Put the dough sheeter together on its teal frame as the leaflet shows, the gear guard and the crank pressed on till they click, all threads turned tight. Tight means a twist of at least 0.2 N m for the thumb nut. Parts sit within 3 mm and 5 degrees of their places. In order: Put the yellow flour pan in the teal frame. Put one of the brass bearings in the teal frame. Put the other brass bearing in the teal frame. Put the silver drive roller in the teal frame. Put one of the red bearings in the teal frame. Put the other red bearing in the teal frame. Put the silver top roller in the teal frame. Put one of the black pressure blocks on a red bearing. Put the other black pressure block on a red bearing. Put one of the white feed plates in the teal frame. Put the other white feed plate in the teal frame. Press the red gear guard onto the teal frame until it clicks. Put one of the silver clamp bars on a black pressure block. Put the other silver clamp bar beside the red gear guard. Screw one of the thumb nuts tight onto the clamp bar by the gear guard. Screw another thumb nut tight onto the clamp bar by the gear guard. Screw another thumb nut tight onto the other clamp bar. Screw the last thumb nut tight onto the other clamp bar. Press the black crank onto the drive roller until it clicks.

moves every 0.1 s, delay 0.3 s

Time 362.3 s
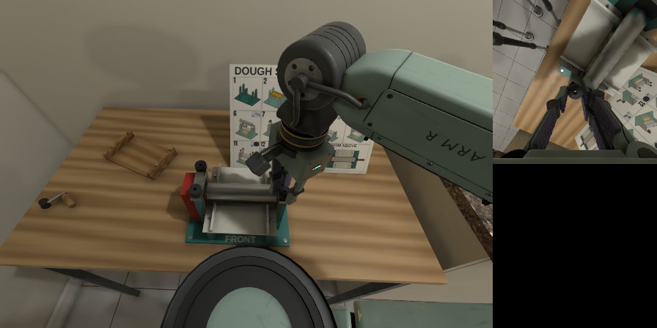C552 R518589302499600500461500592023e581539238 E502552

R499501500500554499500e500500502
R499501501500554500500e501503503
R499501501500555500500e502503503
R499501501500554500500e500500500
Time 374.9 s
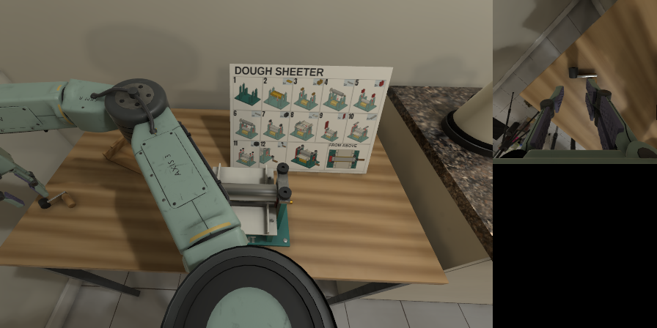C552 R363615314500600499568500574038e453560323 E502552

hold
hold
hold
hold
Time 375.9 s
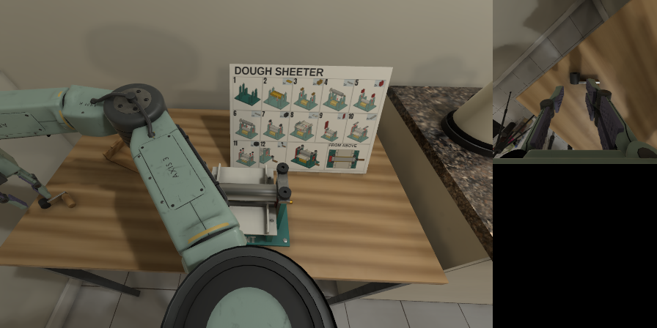C552 R361620315499600500565500576038e452562323 E502552

R500510500500500500474
R500506500
R500504500
hold
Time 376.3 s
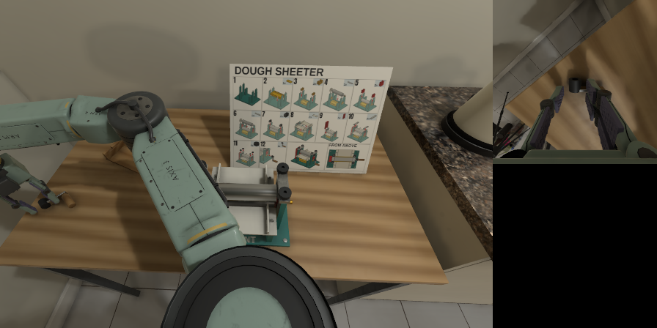C552 R361627315499600500564500577038e451566323 E502552

hold
R505491500
R511480499500499500500
R525473499500497500500
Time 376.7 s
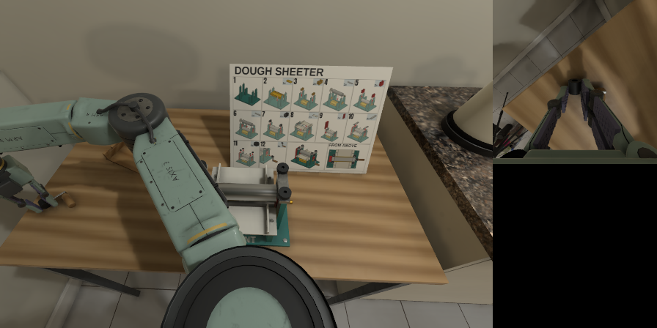C552 R361629316499600500564500577021e451567323 E502552

R538472498500496500500
R544472498500496500500e539488516
R546471497499496499500
R546472497499496499500
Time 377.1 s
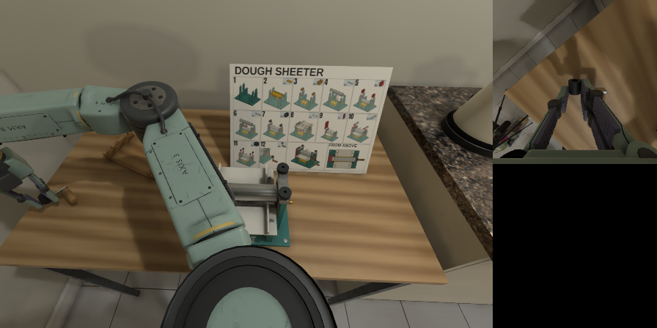C552 R369620315499600501562500578021e457563326 E502552

R547473497499496499500
R547473497499496498500
R546473498500496498500
R546474497500496499500
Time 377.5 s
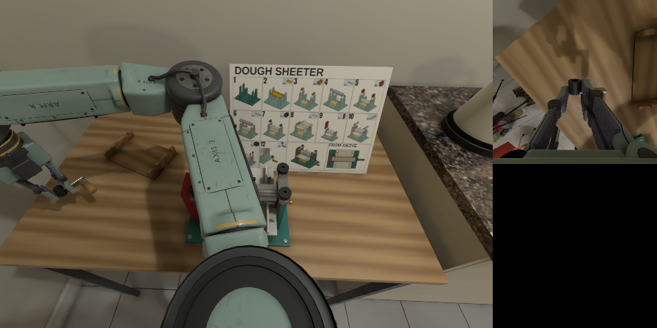C552 R389607314498600501557501582021e476557332 E502552

R548473497499496499500
R547474497499496499500e538495498
R547474498499495499500e543487493
R547476498499496499500e546481488
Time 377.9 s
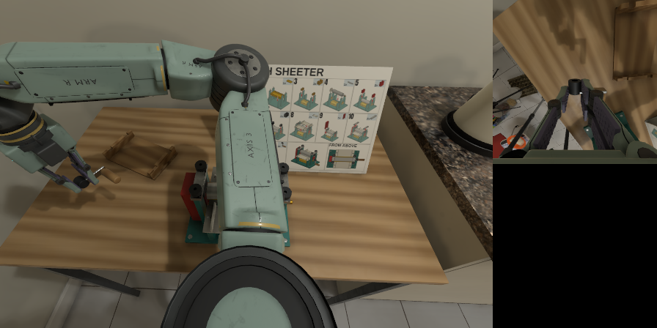C552 R410595313498600501552500585021e495551334 E502552

R549476497500496498500e546486487
R549477497500496498500
R550479498499496499500e547493482
R551483498499496499500e551492476
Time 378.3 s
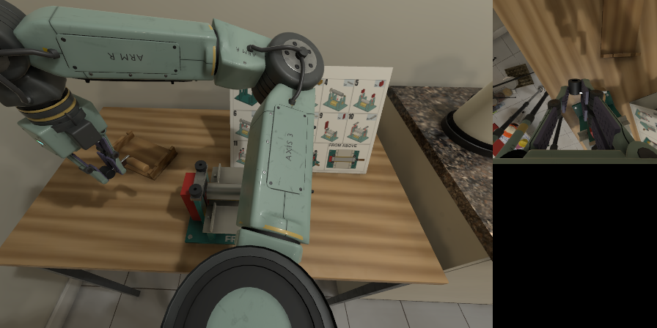C552 R431584311498600501547500588021e515546331 E502552

R553487498499497499500e552492470
R553491498499497499500e552498468
R553494499499497499500e550501464
R554496499499496499500e552498453
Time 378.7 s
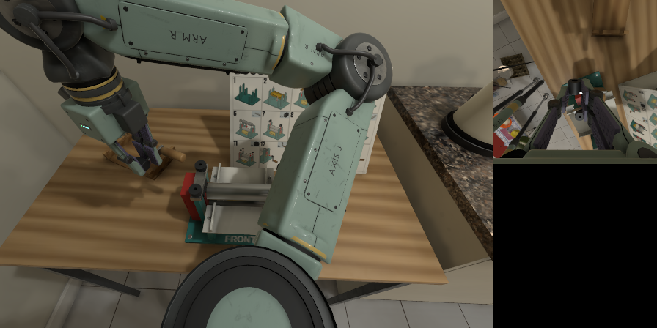C552 R453576310498600501541500591021e536543322 E502552

R555497498499496499500e550500448
R555498498500496499500e545501444
R554499499499496499500e540500439
R554499499499496500500e534498432
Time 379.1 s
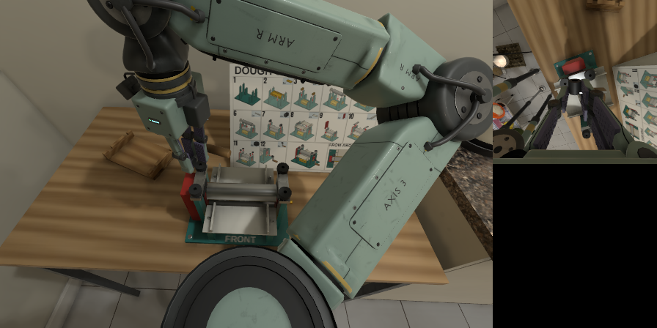C552 R477573309499600500536500593021e559543305 E502552

R554500499500496500500e527499431
R555503499500495499500e520500432
R554507499500494499500e513500434
R550513499500494499500e507501440
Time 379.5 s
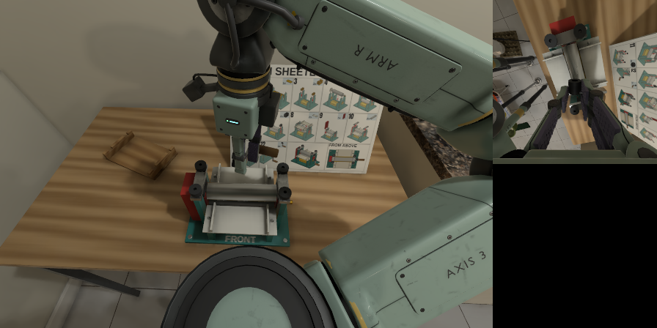C552 R500573309498600500531500595021e577544278 E502552

R548520500500493499500e503503447
R541531501500491500500e502509457
R531540502500490500500e503514470
R523547502501490499500e505523481
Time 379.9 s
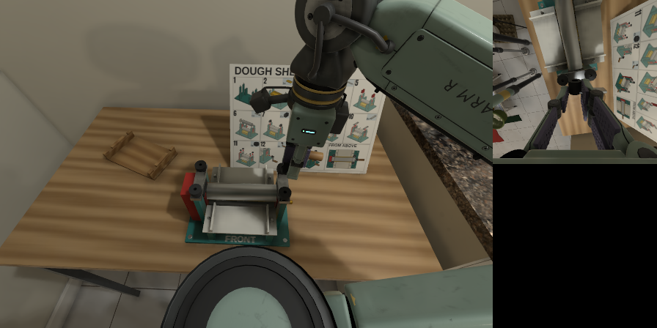C552 R524578308499600500522500598021e584545250 E502552

R515548502501492499500
R509546502501495500500
R504539502501497500500
R501526501
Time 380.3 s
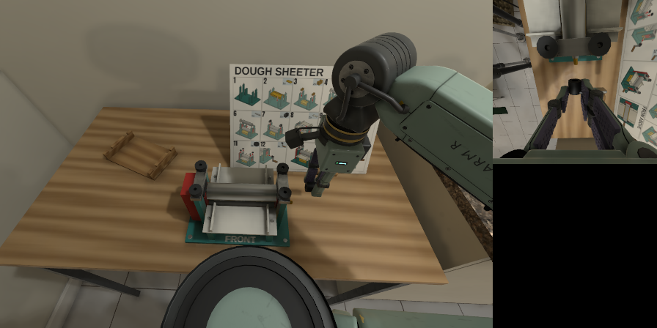C552 R536596308499600500508500600021e585551235 E502552

R500515500
R500508500
R500505500
hold
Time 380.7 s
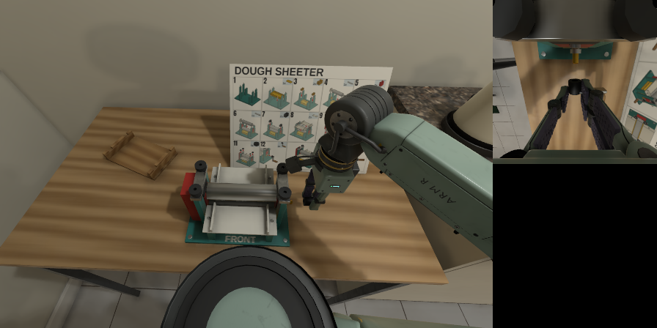C552 R538611309499600500504500600021e587562233 E502552

R500500500
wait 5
R495500500
R489499501
R486499501499500499500
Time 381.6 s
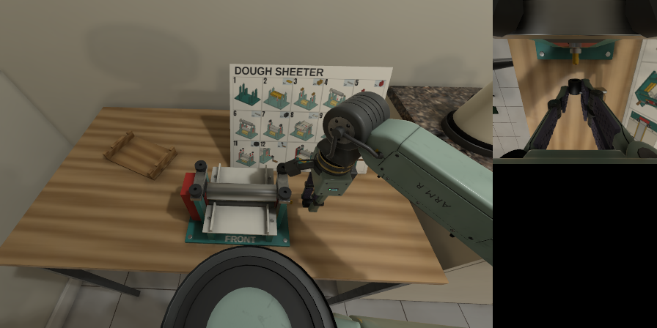C552 R538613309499600500504500600021e587563233 E502552

R486500501
R489500500
R492499500
R494499501
